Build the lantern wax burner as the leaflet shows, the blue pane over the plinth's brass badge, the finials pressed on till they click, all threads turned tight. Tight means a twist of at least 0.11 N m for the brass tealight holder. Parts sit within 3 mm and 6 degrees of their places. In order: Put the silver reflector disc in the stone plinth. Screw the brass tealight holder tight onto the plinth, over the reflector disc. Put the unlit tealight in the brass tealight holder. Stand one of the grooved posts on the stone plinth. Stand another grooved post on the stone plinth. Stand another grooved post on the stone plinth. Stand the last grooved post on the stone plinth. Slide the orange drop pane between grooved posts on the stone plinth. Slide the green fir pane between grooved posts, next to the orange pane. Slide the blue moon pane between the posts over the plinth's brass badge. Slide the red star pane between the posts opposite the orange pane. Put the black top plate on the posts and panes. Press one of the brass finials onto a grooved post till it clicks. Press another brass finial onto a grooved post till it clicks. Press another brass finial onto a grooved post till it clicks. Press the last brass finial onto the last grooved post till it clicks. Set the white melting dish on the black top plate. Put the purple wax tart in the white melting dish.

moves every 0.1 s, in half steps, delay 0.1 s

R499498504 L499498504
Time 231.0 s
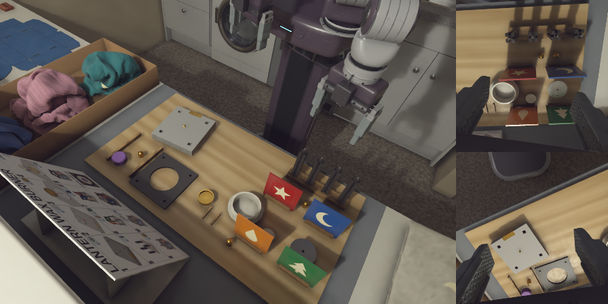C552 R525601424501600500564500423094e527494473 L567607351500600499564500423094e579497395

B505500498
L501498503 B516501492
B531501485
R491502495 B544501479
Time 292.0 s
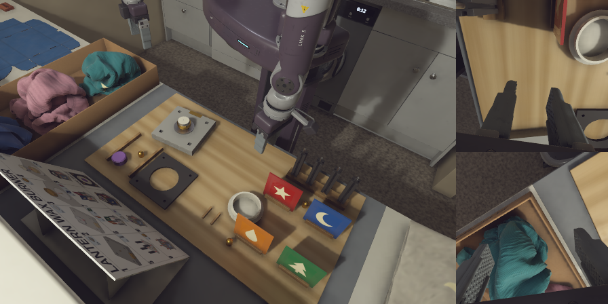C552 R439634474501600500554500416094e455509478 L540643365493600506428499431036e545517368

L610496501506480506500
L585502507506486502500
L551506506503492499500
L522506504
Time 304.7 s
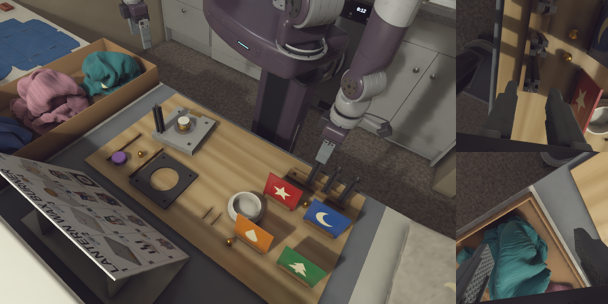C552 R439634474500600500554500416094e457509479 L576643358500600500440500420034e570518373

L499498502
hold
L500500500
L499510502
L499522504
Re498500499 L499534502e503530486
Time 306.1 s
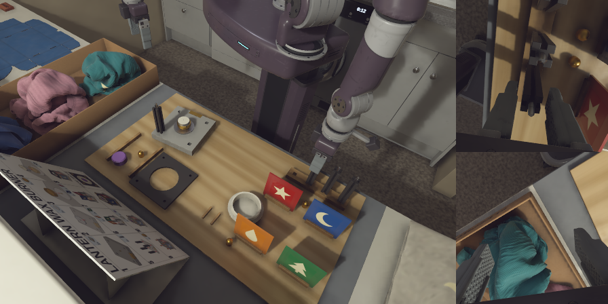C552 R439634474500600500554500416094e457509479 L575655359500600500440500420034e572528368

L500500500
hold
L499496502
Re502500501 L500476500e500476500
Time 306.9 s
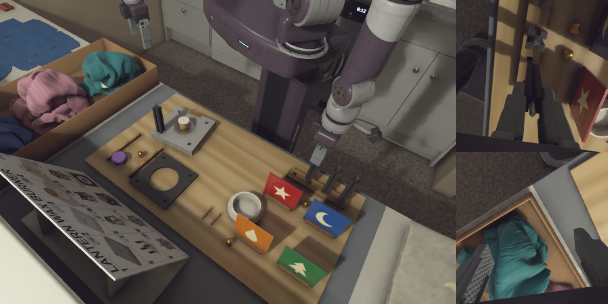C552 R439634474500600500554500416094e457509479 L571647359500600500440500420019e569521368

L388472515
L381474523502496501500
L379474529
L380476538501496503500
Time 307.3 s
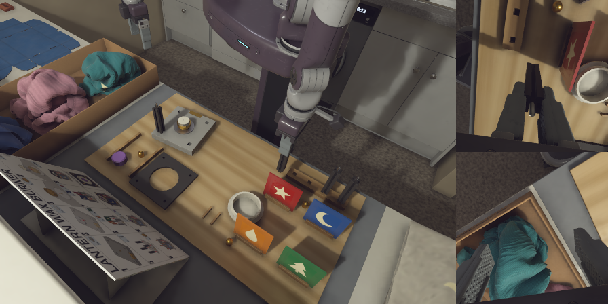C552 R439634474500600500554500416094e457509478 L547642363502600500442501419019e550516368

L382476545501494504500
L385478552501494504500
L388482557
L390484564503496503500
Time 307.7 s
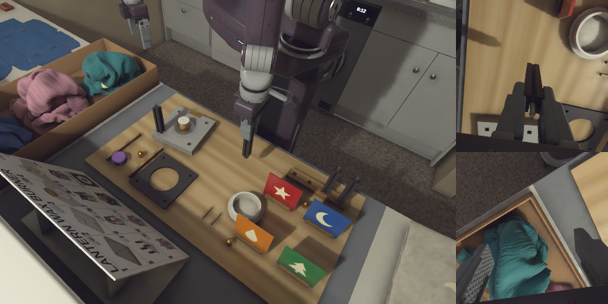C552 R439634474500600500554500416094e457509479 L522638374501600499445500417019e529512378

L393486572503494503500
L397488578503494503500e451494578
L402488584501494503500e476500585
L402486594500494500500e479502592
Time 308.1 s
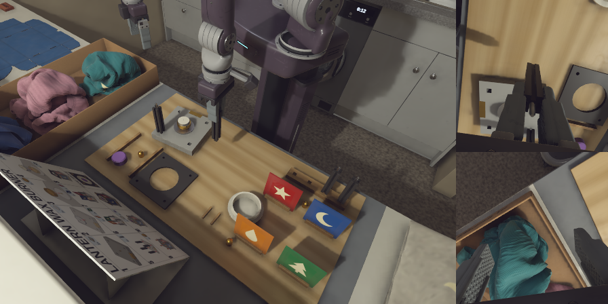C552 R438634474500600500554500416094e457509479 L501637389500600501447501415019e511511390

L404488601e475506587
L414500607501496503500e468516576
L428510606503494503500e469524569
L438518601e470530566
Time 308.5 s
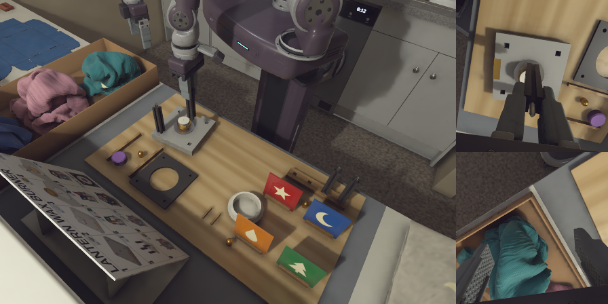C552 R439634475500600500554500416094e458509479 L483636407501600499450499413019e505513408

L452524593502498501500
L467530573502498501500
L482534551
L493528525
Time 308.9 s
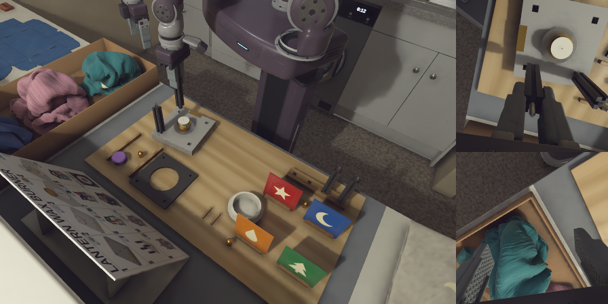C552 R438634475500600500554500416094e458510479 L472642428501600499452500412019e499520421

L498518510
L501508503
L502502501
hold
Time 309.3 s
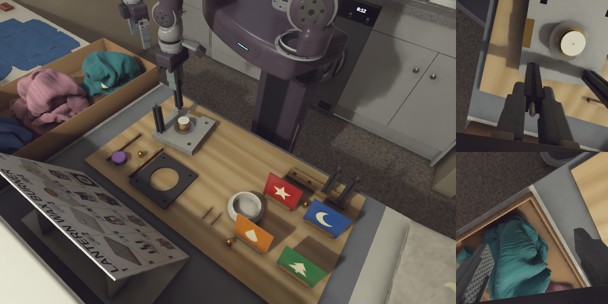C552 R438634474500600500554500416094e458510479 L471646430500600500452500412019e497524424

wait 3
L503498497
L505498498
hold
hold
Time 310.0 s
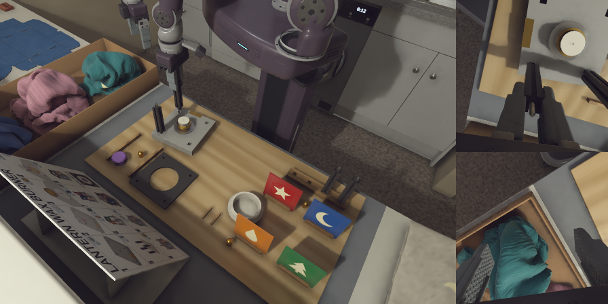C552 R438634474501600500554500416094e458510479 L471646430500600500452500412019e497524424

hold
L502500501
L500504500
L500508500
L502508501
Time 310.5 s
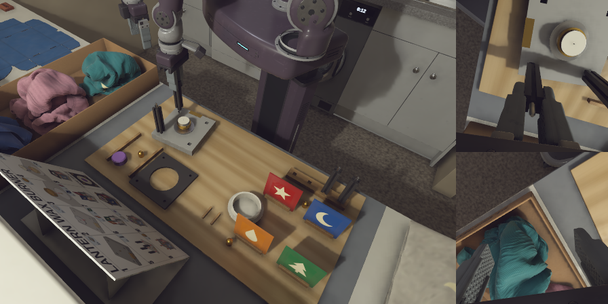C552 R438634474500600500554500416094e458510479 L471646430500600500452500412019e496525424

L504508501
L502508501
L503508499
L503508499
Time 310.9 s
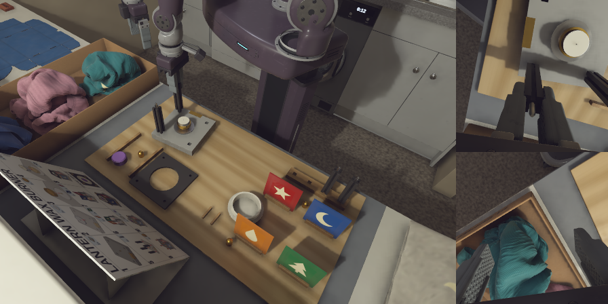C552 R438634474500600500554500416094e458510479 L470649431500600500452500412019e495526424

L503508499
L504508499
L504506499
L502506501
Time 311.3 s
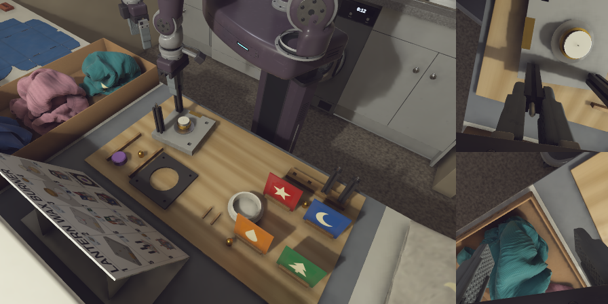C552 R438634474501600500554500416094e458510479 L471651430500600500452500412019e494528425

hold
L503500499
hold
hold
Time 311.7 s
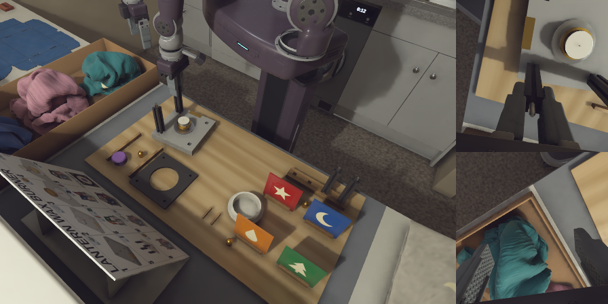C552 R438634474500600500554500416094e458510479 L471652431500600500452500412019e494529425

L503498499500500500515
hold
hold
hold
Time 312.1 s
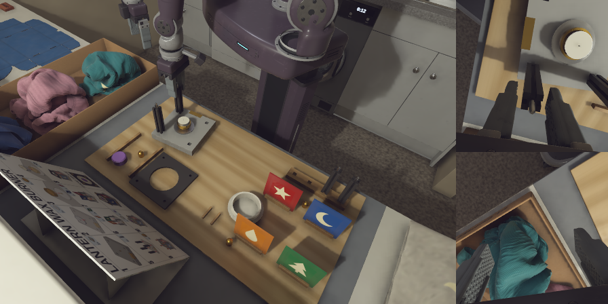C552 R438634474500600500554500416094e458510479 L471652430500600500452500412034e494529425

L502490501
L502474501
L503458499
L504446499
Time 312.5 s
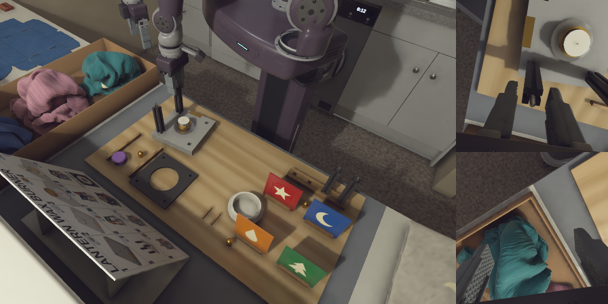C552 R438634474501600500554500416094e458510479 L470648431500600500452500412034e495527424

L510446484
L523462455
L540476423500502500500
L559486400
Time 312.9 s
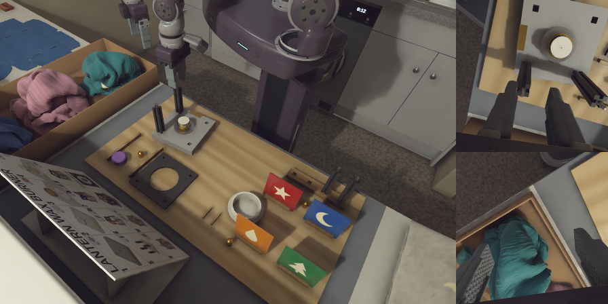C552 R438634475501600500554500416094e458510479 L473639424500600500452500412034e500519420

L573490392501502498500
L584494392499504497500
L588496398498504499500
L592496404498504499500
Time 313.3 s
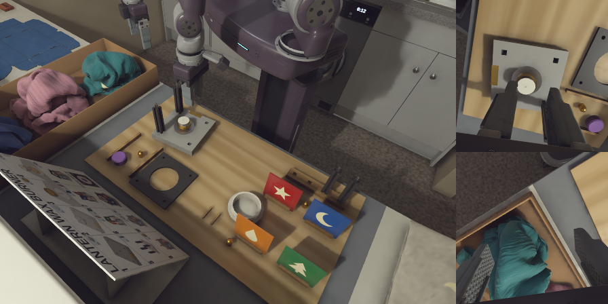C552 R438634474501600500554500416094e458510479 L489637401500600501450501414034e506513405

L597498407498504499500
L600500411498504499500
L605498417500504500500
L604494423501506498500
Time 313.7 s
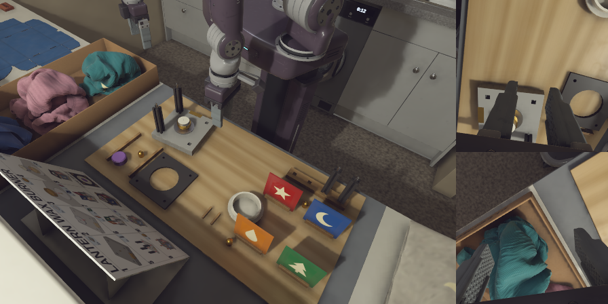C552 R438634474501600500554500416094e458510479 L510638382499600500447500415034e514511387

L606494425499506497500
L612496430498504499500
L615496435498504499500
L618498438497504497500
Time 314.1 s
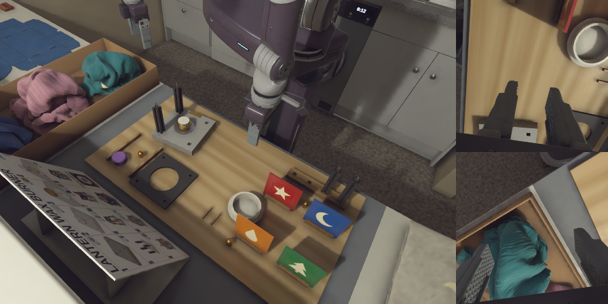C552 R439634474501600500554500416094e458510479 L530638368499600501444500417034e534511372

L622500444497504497500
L626500452497504497500
L628502459497504497500
L632506465
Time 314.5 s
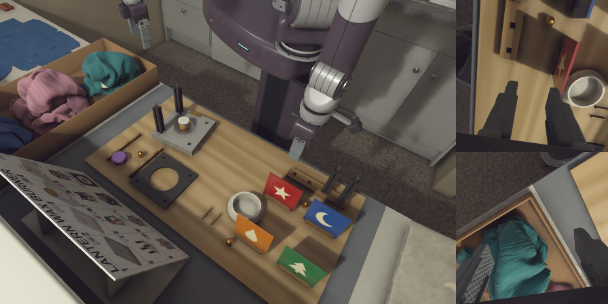C552 R439634474501600500554500416094e458510479 L556639357498600501442500419034e557512363

L620510473499502497500
L600512483
L569510491499502496500
L538506495
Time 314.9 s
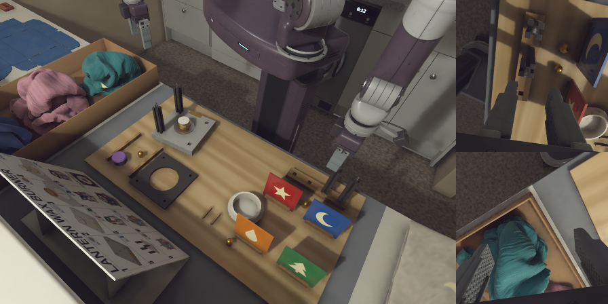C552 R439634474500600500554500416094e458510479 L583642352498600501441499420034e579515358

hold
L503498499
hold
L502498501
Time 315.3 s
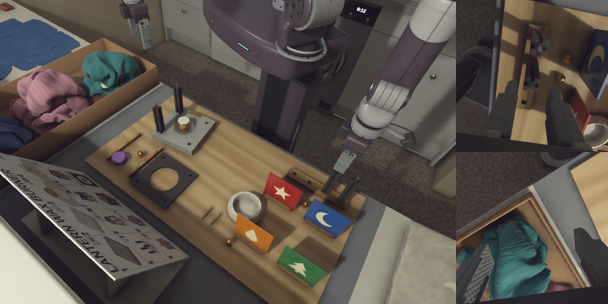C552 R439634474500600500554500416094e458510479 L586642351500600500440500420034e582516359

hold
hold
hold
L499500504
hold
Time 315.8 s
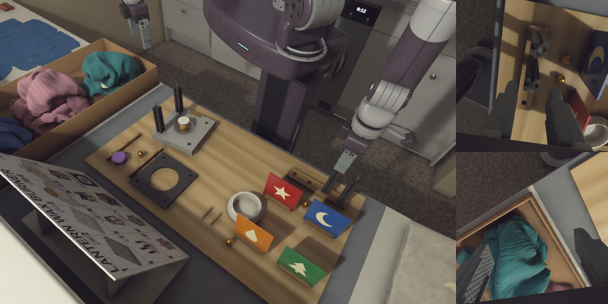C552 R439634474500600500554500416094e458510479 L586642351500600500440500420034e582516359

L499498502
L499498502
hold
L499500502
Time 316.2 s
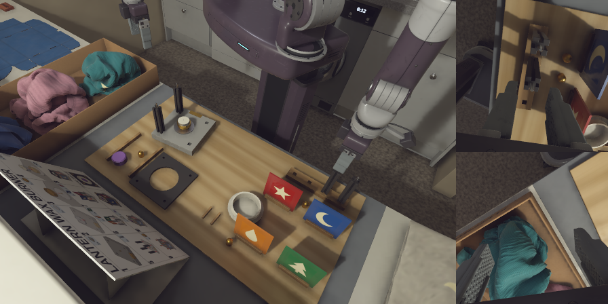C552 R439634474500600500554500416094e458510479 L586642351500600500440500420034e582516359

L499510502500502500500
L499522502
L499534502
L499538502
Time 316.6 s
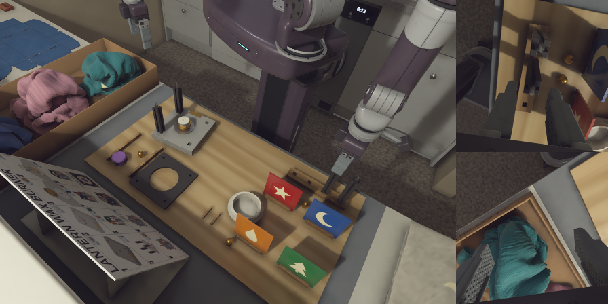C552 R439634474500600500554500416094e458510479 L585646351500600500440500420034e582519359

L499534502
L499528502
L499518502
L499508502
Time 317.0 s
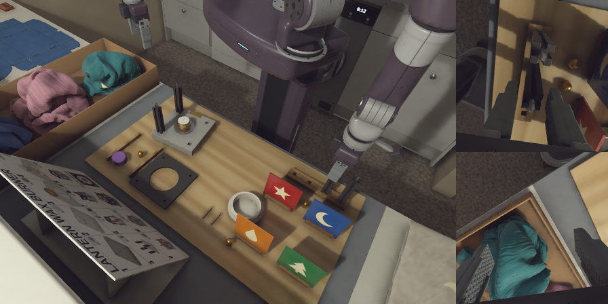C552 R439634474500600500554500416094e458510479 L585654352500600501440501420034e582527359

L500504500
L502502501498502499477
hold
L499498502500500500500
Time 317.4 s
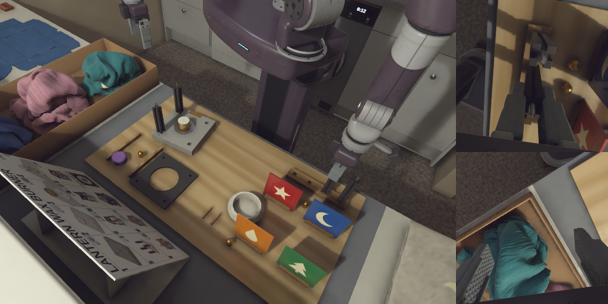C552 R439634474500600500554500416094e458510479 L585655352500600500439500421020e581529359

hold
L500494500
L502474501
L497454503
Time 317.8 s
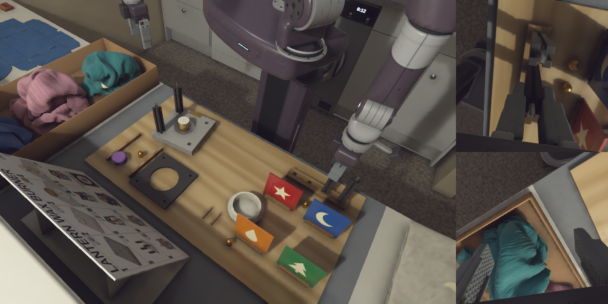C552 R439634474500600500554500416094e458510479 L585654351500600500439500421019e581528359

L475456506
L447468506500498500500
L412478513
L386484521499496502500
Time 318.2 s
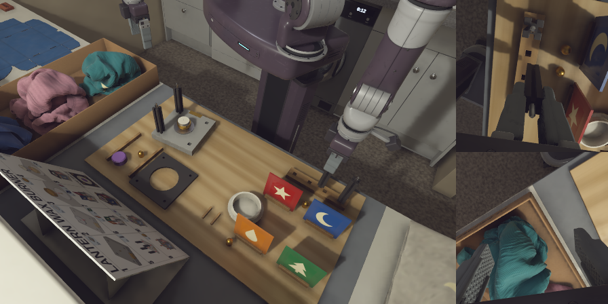C552 R439634474500600500554500416094e458510479 L578645352501600500440500420019e576520361

L375486529501494503500
L375490534501494503500
L378494539501494503500
L379496541501494504500
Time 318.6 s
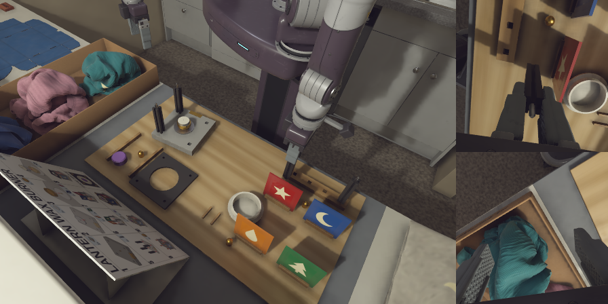C552 R439634474500600500554500416094e458510479 L551643357502600500443501418019e554517367

L379496546501494504500
L382498551501494503500
L385500554501494503500
L386500557501494503500
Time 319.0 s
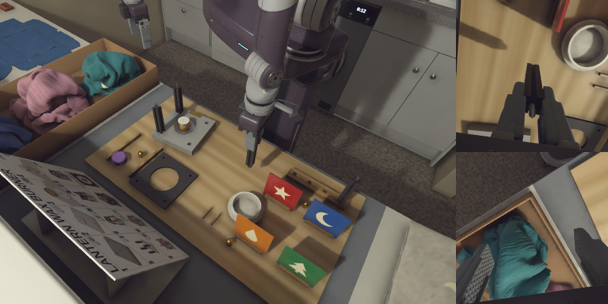C552 R439634474500600500554500416094e458510479 L525642367502600499447500415019e533516375

L389502560501494503500
L391506565501496503500
L394510570501496504500
L400512572501496503500
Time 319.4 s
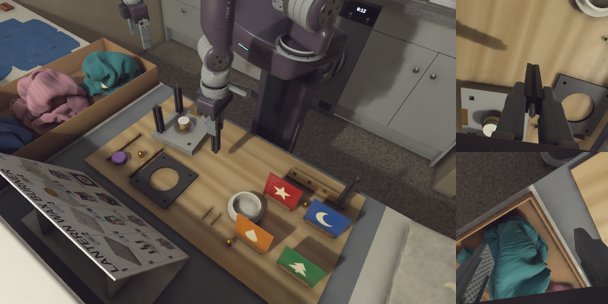C552 R438634474500600500554500416094e458510479 L500642380501600499450500413019e513516384

L419516566501496503500
L440518555
L465512532
L484508514
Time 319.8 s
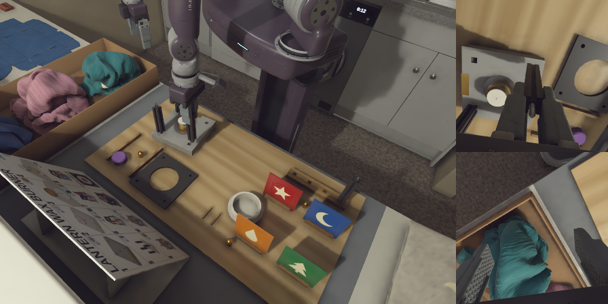C552 R438634474500600500554500416094e458510479 L483645392501600499452500412019e500520395

hold
hold
L502498501
hold
